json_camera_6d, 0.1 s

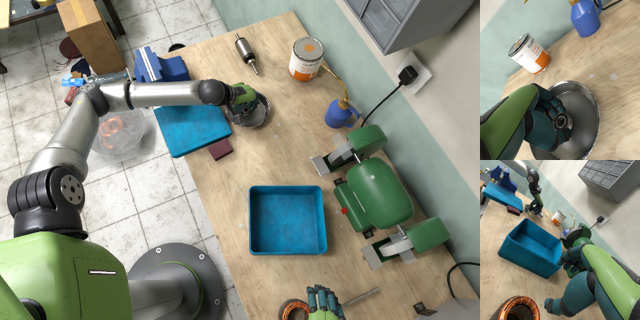R 163 343 715, 4 2 100, 11 -99 1, 62, tips 15 8 124, 21 85 126, 4 86 125, -12 86 122, -28 88 110. L 21 -170 1054, 3 33 94, -81 56 -17, 29, tips 15 -25 124, 22 -68 126, 4 -70 126, -12 -62 121, -28 -65 109. Camera 953, -1 -36 -93
{"right": {"position": [0.163, 0.343, 0.715], "rotation": [-0.994, -0.106, 0.040, 0.106, -0.994, 0.012], "gripper": 0.062, "thumb": [0.015, 0.008, 0.124], "index": [0.021, 0.085, 0.126], "middle": [0.004, 0.086, 0.125], "ring": [-0.012, 0.086, 0.122], "little": [-0.028, 0.088, 0.110]}, "left": {"position": [0.021, -0.170, 1.054], "rotation": [0.579, 0.762, -0.290, -0.815, 0.555, -0.166], "gripper": 0.029, "thumb": [0.015, -0.025, 0.124], "index": [0.022, -0.068, 0.126], "middle": [0.004, -0.070, 0.126], "ring": [-0.012, -0.062, 0.121], "little": [-0.028, -0.065, 0.109]}}

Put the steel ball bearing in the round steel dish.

{"right": {"position": [0.163, 0.343, 0.715], "rotation": [-0.994, -0.106, 0.040, 0.107, -0.994, 0.012], "gripper": 0.063, "thumb": [0.015, 0.008, 0.124], "index": [0.021, 0.086, 0.126], "middle": [0.004, 0.086, 0.125], "ring": [-0.012, 0.086, 0.122], "little": [-0.028, 0.088, 0.110]}, "left": {"position": [0.021, -0.170, 1.054], "rotation": [0.577, 0.763, -0.291, -0.816, 0.553, -0.167], "gripper": 0.030, "thumb": [0.015, -0.025, 0.124], "index": [0.021, -0.070, 0.125], "middle": [0.004, -0.070, 0.125], "ring": [-0.012, -0.064, 0.121], "little": [-0.028, -0.067, 0.109]}}
